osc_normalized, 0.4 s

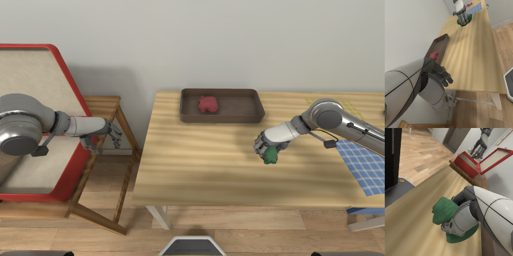R 454 -282 926, 0 0 -100, -4 100 0, 21, tips 15 29 135, 25 66 135, 6 67 136, -12 62 132. L 432 286 1004, 0 0 -100, -56 83 0, 36, tips 14 -24 135, 25 -77 136, 6 -77 135, -12 -77 131. Base. Head 0 50. Camera 130 0 1468, 64 0 -77, 0 -100 0

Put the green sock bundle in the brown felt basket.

[0.220, 0.031, 0.108, 0.007, 0.005, -0.313, 0.88, 0.000, 0.000, 0.000, 0.000, 0.000, 0.000, 0.000, 0.000, 0.000, 0.000, 0.000, 0.000, 0.000, 0.000, 0.000, 0.000, 0.000, 0.000, 0.30, 0.000, 0.000, 0.000, 0.000, 0.000, 0.000, 0.000, 0.000, 0.000, 0.000, 0.000, 0.000, 0.000, 0.000, 0.000, 0.000, 0.000]
